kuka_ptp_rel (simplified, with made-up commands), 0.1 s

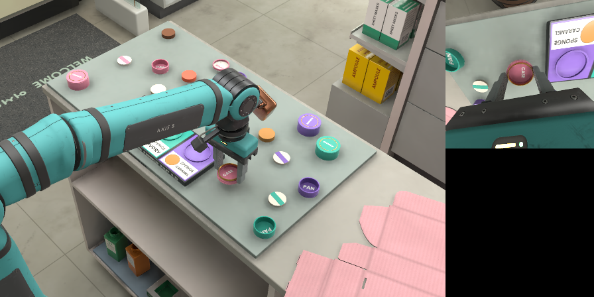R joints 9 -10 114 0 75 -9, 543 -76 56, 0 0 -100, 0 100 0, 54. Base. Camera -144 -603 1014, 55 44 -72, 64 -77 2

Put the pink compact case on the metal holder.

PTP_REL {A1 -2.75, A2 0.08, A3 -0.32, A4 -0.01, A5 0.25, A6 2.75}
GRIP(52.0)
